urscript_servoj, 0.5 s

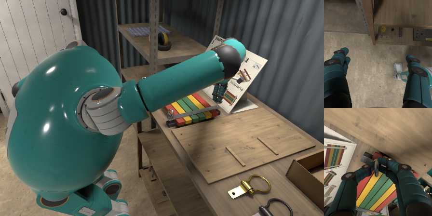R joints 133 39 -103 70 -62 78 20, 585 -45 936, 0 1 -100, -84 -54 0, 1, tips 0 -12 144, 12 7 146, -12 7 147. L joints -36 18 8 126 -149 37 -101, 163 372 583, 51 0 -86, 0 -100 0, 126, tips 0 75 145, 12 -74 147, -12 -74 147. Torso joints 399. Base. Camera 6 -721 1441, 34 76 -55, 92 -39 3
servoj([2.3152, 0.6885, -1.7971, 1.2272, -1.0779, 1.3623, 0.3472]) # right
rq_move(252) # right
set_thumb([0.000, -0.012, 0.144]) # right
set_index([0.012, 0.007, 0.146]) # right
set_middle([-0.012, 0.007, 0.147]) # right
servoj([-0.6324, 0.3074, 0.1404, 2.1920, -2.6042, 0.6436, -1.7551]) # left
rq_move(0) # left
set_thumb([0.000, 0.075, 0.145]) # left
set_index([0.012, -0.074, 0.147]) # left
set_middle([-0.012, -0.074, 0.147]) # left
set_torso([0.399])
set_base([0.000, 0.000, 0.0000])

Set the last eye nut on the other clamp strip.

servoj([2.2404, 0.5096, -1.7770, 0.9660, -1.0985, 1.3778, 0.1911]) # right
rq_move(255) # right
set_thumb([0.000, 0.005, 0.137]) # right
set_index([0.012, -0.006, 0.140]) # right
set_middle([-0.012, -0.009, 0.139]) # right
servoj([-0.6331, 0.3095, 0.1401, 2.1902, -2.6009, 0.6401, -1.7562]) # left
set_base([0.000, 0.000, -0.0001])
